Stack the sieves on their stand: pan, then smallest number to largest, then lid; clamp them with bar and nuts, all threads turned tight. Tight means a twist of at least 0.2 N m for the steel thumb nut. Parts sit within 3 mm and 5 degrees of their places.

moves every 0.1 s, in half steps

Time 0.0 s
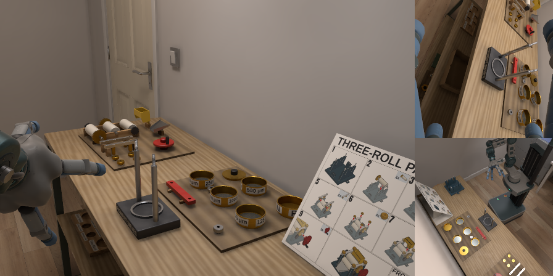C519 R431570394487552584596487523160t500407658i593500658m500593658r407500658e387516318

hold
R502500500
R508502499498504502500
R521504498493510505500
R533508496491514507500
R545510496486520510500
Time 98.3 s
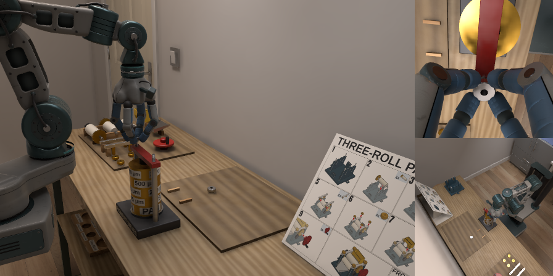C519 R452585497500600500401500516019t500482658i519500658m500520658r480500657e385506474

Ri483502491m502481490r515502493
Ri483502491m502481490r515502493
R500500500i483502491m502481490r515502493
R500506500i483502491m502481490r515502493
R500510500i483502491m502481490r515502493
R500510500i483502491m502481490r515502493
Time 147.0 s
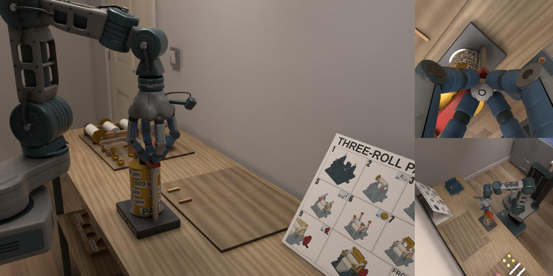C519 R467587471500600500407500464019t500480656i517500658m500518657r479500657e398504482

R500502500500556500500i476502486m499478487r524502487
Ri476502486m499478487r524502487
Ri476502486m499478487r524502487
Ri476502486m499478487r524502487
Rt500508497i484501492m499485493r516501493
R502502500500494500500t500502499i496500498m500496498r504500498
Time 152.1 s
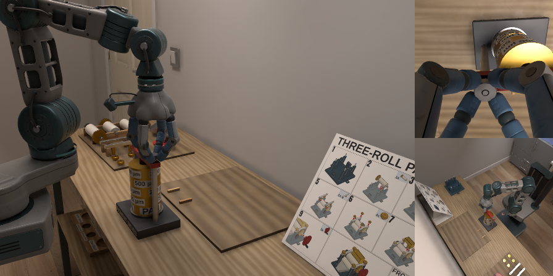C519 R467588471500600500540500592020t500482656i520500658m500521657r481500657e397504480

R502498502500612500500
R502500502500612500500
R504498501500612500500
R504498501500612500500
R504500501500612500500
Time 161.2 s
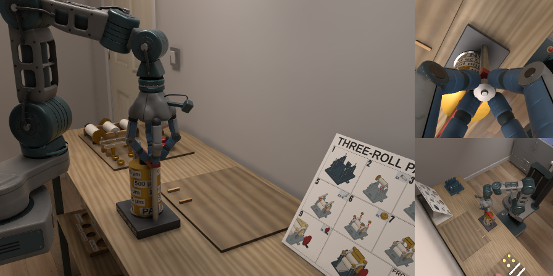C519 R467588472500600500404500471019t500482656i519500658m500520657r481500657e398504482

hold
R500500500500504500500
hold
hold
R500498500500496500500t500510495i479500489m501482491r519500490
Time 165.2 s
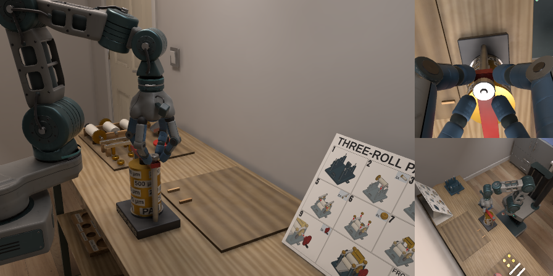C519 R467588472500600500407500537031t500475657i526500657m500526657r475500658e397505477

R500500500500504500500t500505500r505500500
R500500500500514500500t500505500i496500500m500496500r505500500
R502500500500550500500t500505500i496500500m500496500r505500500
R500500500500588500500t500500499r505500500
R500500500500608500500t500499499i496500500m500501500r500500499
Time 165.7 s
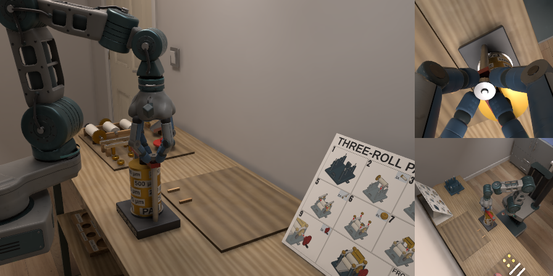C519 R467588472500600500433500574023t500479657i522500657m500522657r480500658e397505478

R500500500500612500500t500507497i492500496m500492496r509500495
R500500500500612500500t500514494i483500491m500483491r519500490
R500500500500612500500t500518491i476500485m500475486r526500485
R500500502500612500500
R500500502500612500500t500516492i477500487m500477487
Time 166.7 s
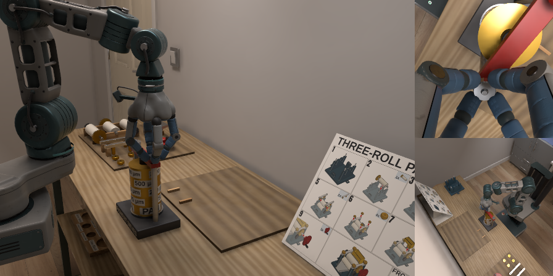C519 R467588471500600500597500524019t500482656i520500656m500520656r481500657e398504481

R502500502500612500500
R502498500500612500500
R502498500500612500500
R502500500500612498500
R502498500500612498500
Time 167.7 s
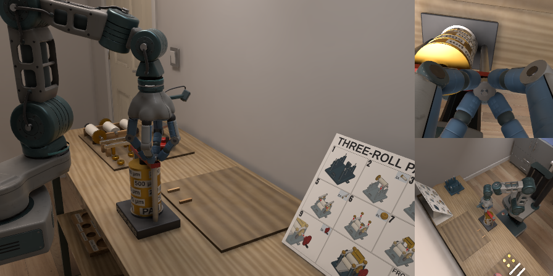C519 R467588472500600500476500403019t500482656i520500656m500520656r481500657e398504482

R502500498500614500500
R502500498500612500500
R500498498500612500500
R500498498500612500500
R500500498498606500500
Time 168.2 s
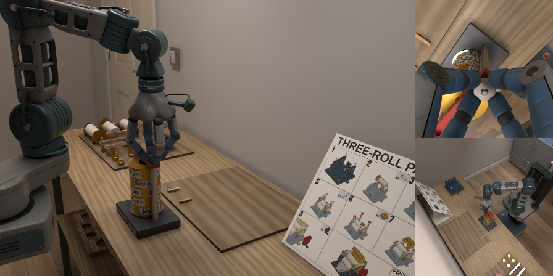C519 R467588472500600500405500470019t500482656i520500656m500520656r481500657e398504482

R500500500498566500500
R500498500500526500500i478501488
R500498498500504500500
hold
hold
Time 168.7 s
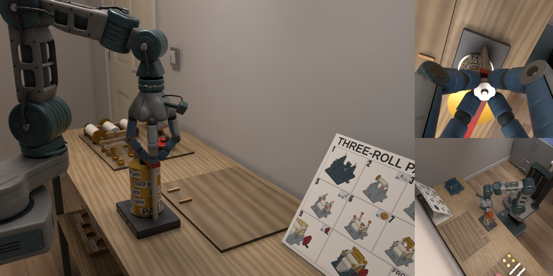C519 R467588472500600500401500490019t500482656i520500656m500520656r481500657e398504482

R500500498500496500500t500513494i483500492m500483491r519500490
R500498500500486500500t500504498i494500497m500494497r507500497
R500498500500448500500t500499500i501500500m500501500r499500500
R500498498500410500500t500497500i503500500m500503500r497500500
R500498498500392500500t500495500i505500500m500505500r495500500
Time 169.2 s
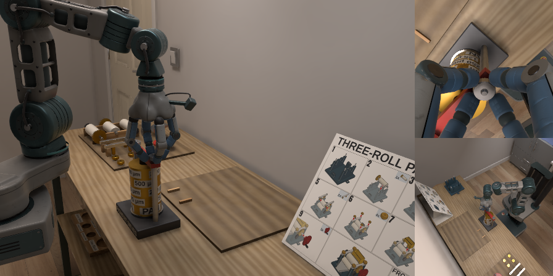C519 R467588472500600500415500447024t500479657i522500657m500523657r478500657e398504482

R500498500500388500500t500493500i506500500m500506500r493500500
R500498500500386500500i504500501r494500500
R498498500500388500500m500502501r497500500e501500504
R498500500500388500500t500499501
R498500502500388500500
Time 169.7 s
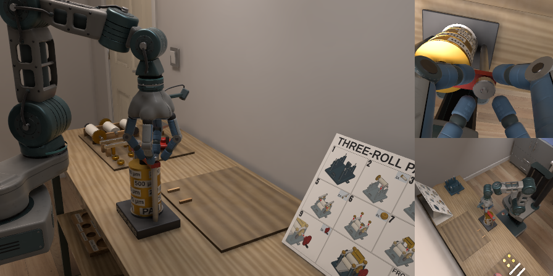C519 R467588472500600500492500400035t500473657i527500658m500528657r473500657e398504482

R502500500500388500500
R502500498500388500500
R500500500500388500500
R500500500500388500500
R500500500500388500500
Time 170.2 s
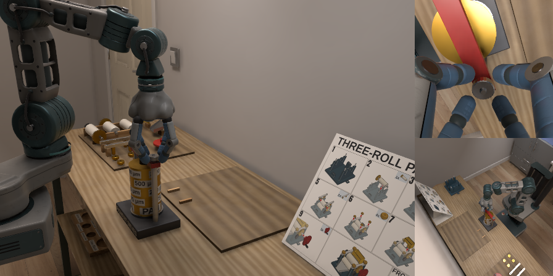C519 R467588472500600500587500450035t500473658i527500658m500527658r473500657e398504482

R500500500500388500500
R500500500500388500500
R500500500498388500500
R500500500498388500500
R500500500500388500500e504500503
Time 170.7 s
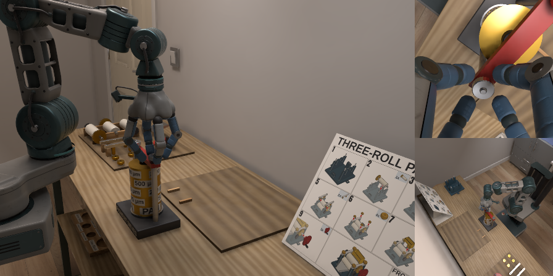C519 R467588472501600500587499549035t500473658i527500658m500527658r473500657e397504480

R500500498500388502500
R500500500500388500500
R500500500500388500500
R500500500500388500500
R500500500498388500500
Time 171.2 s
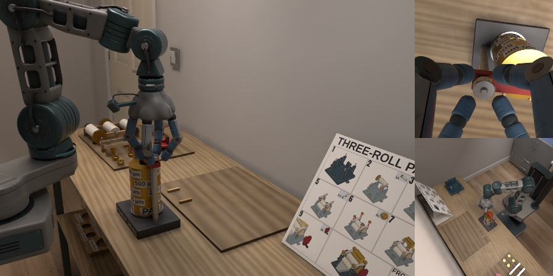C519 R467588472500600500503500600035t500473658i527500658m500527658r473500657e398504480

R500500500500388500500
R500500500500388500500
R500500500500388500500
R500502500500388500500e498500498
R500502500500396500500
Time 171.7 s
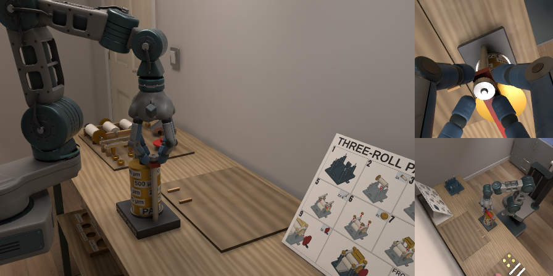C519 R467588472500600500416500555035t500473658i527500658m500527658r473500657e397505478

R500502500500434500500
hold
hold
hold
Rt500506500i494500500m500495500r505500500
R500500500500502500500
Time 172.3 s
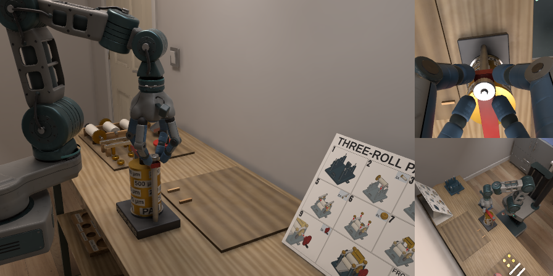C519 R467588472500600500407500537033t500474658i526500658m500527658r473500657e397505478

R500500500500504500500t500506500i494500500m500495500r505500500
R500500500500514500500t500506500i494500500m500495500r505500500
R500500500500550500500t500506500i499500500m500495500r505500500
R500500500500588500500t500500499m500499500r505500500
R500500500500608500500t500505497i492500496m500493497r505500497
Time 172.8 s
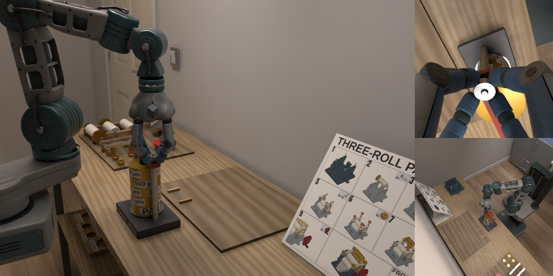C519 R467588472500600500426500567022t500480659i522500659m500522658r480500658e398504478

R500500500500612500500t500511494i481500491m500484492r514500493
R500500498500612500500t500518491i473500485m500476486r522500487
R500498498500612500500t500518490i473500484m500475485r523500486
R500498500500612500500t500517491r523500486
R500498500500614500500i474500485
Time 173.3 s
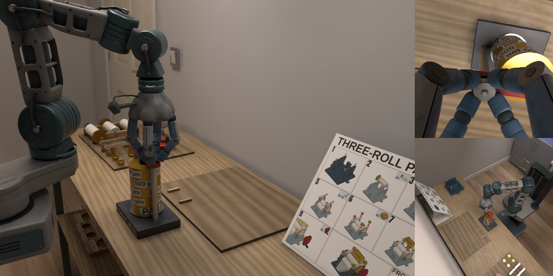C519 R467588471500600500519500598019t500482657i519500657m500520657r481500657e398504480

R500498500500612500500
R502498500500612500500
R502498500500612500500
R502498500500612500500
R502498500500612500500
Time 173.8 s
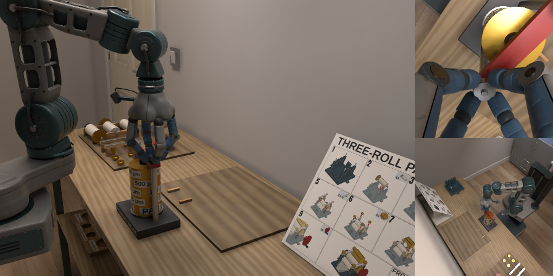C519 R467588471500600500594500534019t500482657i519500657m500520657r481500657e398504481

R502498500498612500500
R502498498498612500500
R502498498500614498500
R502498498500614498500
R502496498500612500500
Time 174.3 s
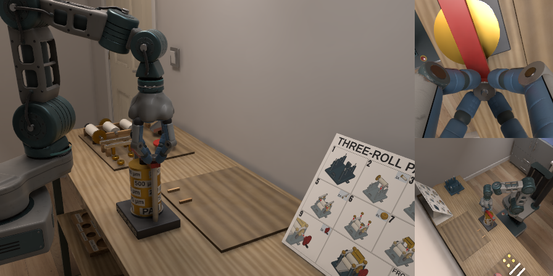C519 R467589472500600500584500445019t500482657i519500657m500520657r481500657e398504481

R502496498500612500500
R502498498498612500500
R502496498498612500500
R502496498500614500500
R502496498500614498500
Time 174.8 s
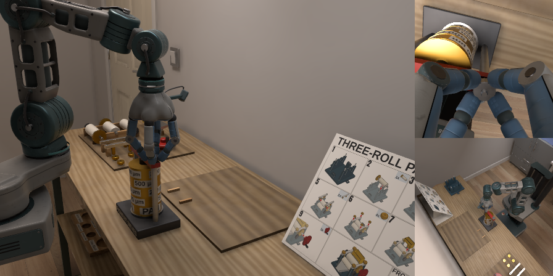C519 R467589472499600500486500401019t500482657i519500657m500520657r481500657e398504482

R500496498498614498500
R500496498498612500500
R500496498500612500500
R500496498500614500500
R500496498500608500500
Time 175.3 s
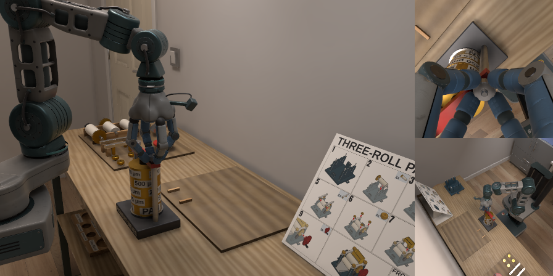C519 R467588472500600500408500460019t500482657i519500657m500521657r480500657e398504482

R498498498500570500500t500516492m501474485r524500486
R498498500500528500500t500513494i479500488m501476487r522500488
Rt500514493i477500487m501475486r524500487
Rt500516492i475500486m501474485r525500486
Rm501474485
Rm501474485
R498498500
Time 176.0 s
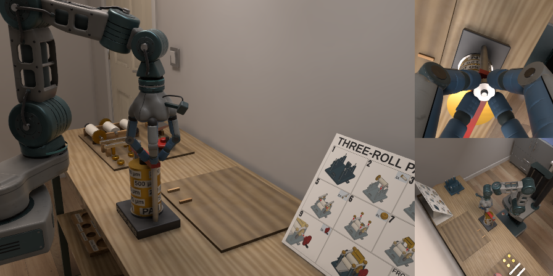C519 R467588471500600500401500489019t500482657i518500657m500520657r480500657e398504482

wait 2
R498496500500498500500t500508497i487500494m500486494r513500494
R498494500500488500500t500501500i499500500m500501500r499500500
R498494500500452500500t500498500i502500500m500502500r498500500
R498492500500412500500t500496499i504500499m500504499r496500499
R498492500500392500500t500489499i511500499m500510499r490500499
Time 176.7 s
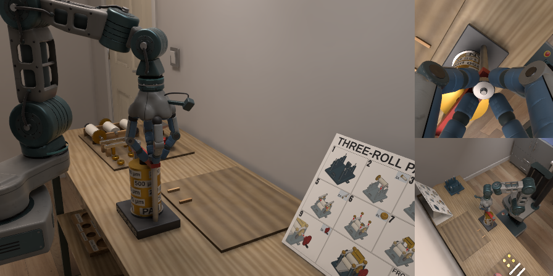C519 R467588471500600500406500465023t500480658i521500658m500522658r478500657e398504482

R498490500500396500500t500479499i523500499m500522500r476500499
R500470500500432500500t500471500i531500500m500531500r468500500
R506444503500472498500t500467500i535500500m500535500r465500500
R523426518502492490500t500476500m500524500r477500500
R543426536503492480500
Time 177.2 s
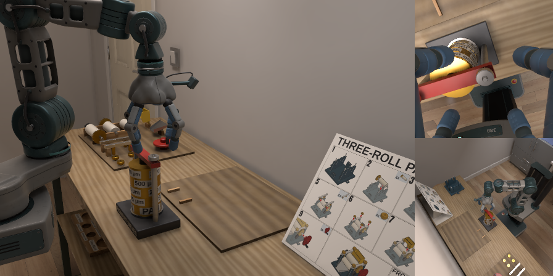C519 R469577473504600500445502417101t500440657i559500658m500560658r439500657e395504482

R561452549505488472500t500495500r496500500e497500508
R571480559503484468500
R574496564504484464500
R576498564503484462500
R577500562503484462500
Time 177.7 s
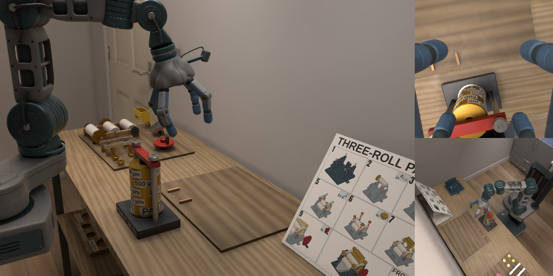C519 R487570488531595505460518410110t500435657i565500657m500565658r436500657e395504483

R574498564500484464500
R567500558500486465500
R557500548499488469500
R541500533500492478500
R528500523501496484500
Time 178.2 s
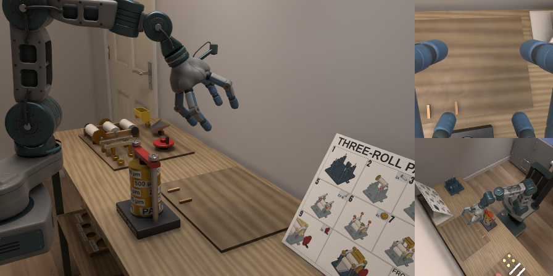C519 R504569502553584510477526406110t500435657i565500657m500565658r435500657e398504485

R514500511
R503500505501498496500
hold
hold
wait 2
R502500498
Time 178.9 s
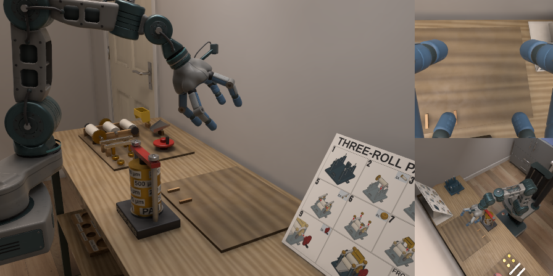C519 R505569503557582511479527406110t500435657i565500657m500565658r435500657e398504485

hold
hold
hold
hold
hold
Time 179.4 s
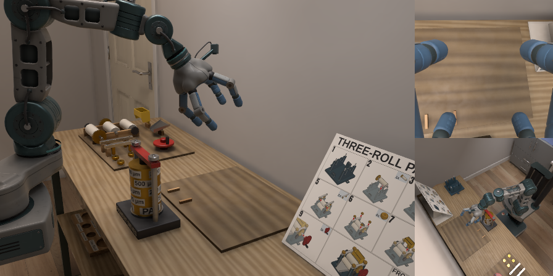C519 R506569503557582511479527406110t500435657i565500657m500565658r435500657e398504485

hold
hold
hold
hold
hold
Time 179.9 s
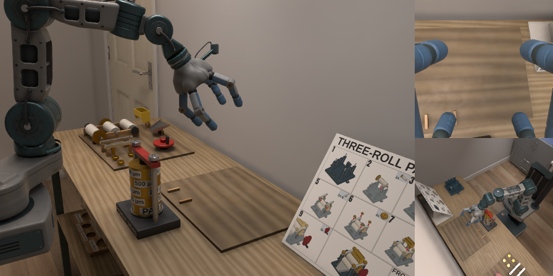C519 R506569503557582511479527406110t500435657i565500657m500565658r435500657e398504485

done
